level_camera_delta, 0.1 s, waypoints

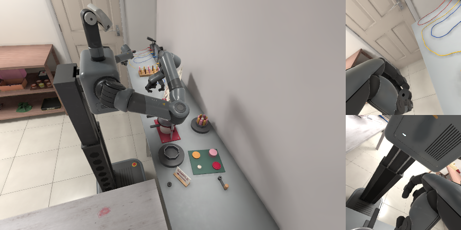R -59 637 888, 2 100 1, -99 2 -15, 23, tips 17 20 108, 26 73 109, 6 44 74, -13 40 67. L -422 861 1652, 1 100 1, 57 0 -82, 19, tips 17 -28 123, 25 -62 125, 6 -64 124, -14 -58 121. Base. Camera 1023, 6 68 73, 100 -8 0

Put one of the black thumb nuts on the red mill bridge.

R511503504501501502499t500500500i500500500m500500500r500500499 L509502503500499501486t501488497i499509497m500506498r500499500 B495500499
